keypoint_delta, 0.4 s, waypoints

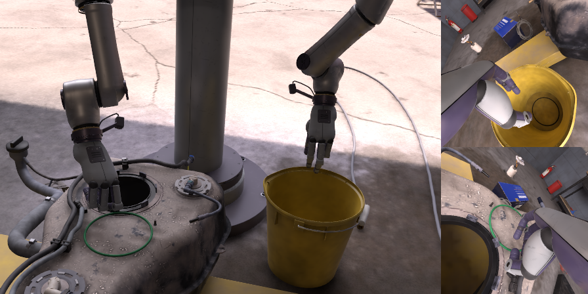R -223 670 890, -10 99 -8, 53 -2 -85, 3, tips 17 33 113, 25 68 114, 5 36 99, -11 31 88. L 292 693 1198, 1 99 11, 7 -11 99, 54, tips 26 -14 137, 24 -73 138, 5 -94 138, -11 -30 88. Camera 1048, 3 49 87, 100 -6 0

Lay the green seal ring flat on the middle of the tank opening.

R499513496499500492496500501t500501500i500499500m500501500r500500499 L500500500500500495500500504t500500500i501500499r500500499
